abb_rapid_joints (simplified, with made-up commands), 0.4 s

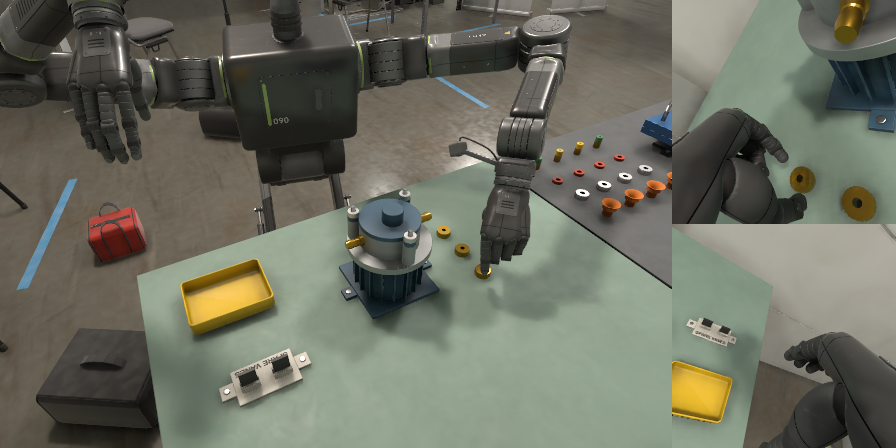R joints 136 58 -77 111 -86 102 -127, 435 -249 1130, 0 0 -100, 100 0 0, 96, tips 15 -12 123, 21 106 124, 4 106 125, -13 107 122, -28 104 102. L joints 125 68 -122 109 89 -41 11, 524 290 839, 1 0 -100, -87 50 -1, 22, tips 15 -21 124, 15 -72 125, 7 -44 68, -10 -40 60, -22 -40 54. Torso joints 175. Base. Camera 1037 -51 1417, -76 10 -65, 17 98 -5
T_ROB_R: MoveAbsJ [135.6,57.7,-76.8,110.9,-86.3,101.6,-126.6], v10, fine, tool0;
T_ROB_R: g_MoveTo 96.0;
T_ROB_R: Set_thumb [15.0,-12.0,123.1];
T_ROB_R: Set_index [21.1,105.6,124.2];
T_ROB_R: Set_middle [4.0,106.3,125.3];
T_ROB_R: Set_ring [-12.5,106.7,121.6];
T_ROB_R: Set_little [-28.1,104.4,102.2];
T_ROB_L: MoveAbsJ [124.6,67.9,-122.2,108.6,88.7,-41.3,11.1], v10, fine, tool0;
T_ROB_L: g_MoveTo 22.5;
T_ROB_L: Set_thumb [15.4,-20.6,124.2];
T_ROB_L: Set_index [14.6,-72.0,125.1];
T_ROB_L: Set_middle [6.5,-44.0,67.8];
T_ROB_L: Set_ring [-9.7,-40.4,60.2];
T_ROB_L: Set_little [-21.5,-40.1,54.2];
Set_torso [175.1];
Set_base [0.0,0.0,0.0];

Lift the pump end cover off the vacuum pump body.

T_ROB_R: Set_thumb [14.9,-12.0,123.1];
T_ROB_L: MoveAbsJ [124.9,68.0,-121.9,108.5,89.3,-42.0,10.7], v10, fine, tool0;
T_ROB_L: g_MoveTo 22.1;
T_ROB_L: Set_thumb [14.8,-21.2,124.2];
T_ROB_L: Set_index [14.6,-71.5,125.0];
T_ROB_L: Set_middle [6.6,-44.0,73.5];
T_ROB_L: Set_ring [-9.7,-40.4,63.3];
T_ROB_L: Set_little [-21.2,-38.5,58.7];
Set_base [0.1,0.0,0.0];
